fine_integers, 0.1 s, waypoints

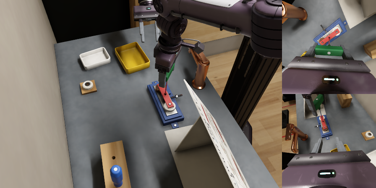R 405 -25 167, 12 74 -66, 99 -16 0, 45. L 398 163 157, 0 0 -100, 63 78 1, 76. Base. Camera 612 704 774, -14 -61 -78, -97 24 -2
40550,-2529,16749,-18675,-15973,-8498,4452,39839,16318,15661,10419,29623,83,7553,0,0,0

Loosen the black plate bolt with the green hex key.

40548,-2450,16751,-18687,-15983,-8486,4452,39915,16467,15402,350,31401,-27,6586,9,40,-2
